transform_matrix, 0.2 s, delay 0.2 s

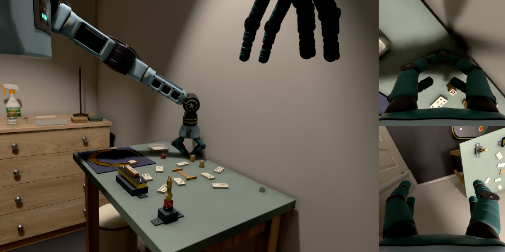R 462 -359 381, 0 0 -100, 0 100 0, 112, tips 19 -66 131, 19 66 131, -19 66 131, -19 -66 131. L 594 305 16, 8 15 -98, 88 -48 0, 13, tips 19 15 131, 19 -14 132, -19 -23 109, -19 23 109. Base. Camera 212 -667 343, 35 91 -20, 94 -35 6
right matrix: -1.000 0.000 -0.002 0.462 0.000 1.000 0.001 -0.359 0.002 0.001 -1.000 0.381; gripper: 0.112; thumb: 0.019 -0.066 0.131; index: 0.019 0.066 0.131; middle: -0.019 0.066 0.131; ring: -0.019 -0.066 0.131
left matrix: 0.475 0.876 0.085 0.594 0.862 -0.482 0.155 0.305 0.176 0.000 -0.984 0.016; gripper: 0.013; thumb: 0.019 0.015 0.131; index: 0.019 -0.014 0.132; middle: -0.019 -0.023 0.109; ring: -0.019 0.023 0.109
base: 0.000 0.000 0.000

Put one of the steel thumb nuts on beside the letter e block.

right matrix: -1.000 0.000 -0.001 0.462 0.000 1.000 0.001 -0.359 0.001 0.001 -1.000 0.381
left matrix: 0.261 0.964 0.044 0.563 0.950 -0.265 0.164 0.280 0.170 -0.001 -0.985 0.073; gripper: 0.000; thumb: 0.019 0.009 0.129; index: 0.019 -0.004 0.129; ring: -0.019 0.024 0.108
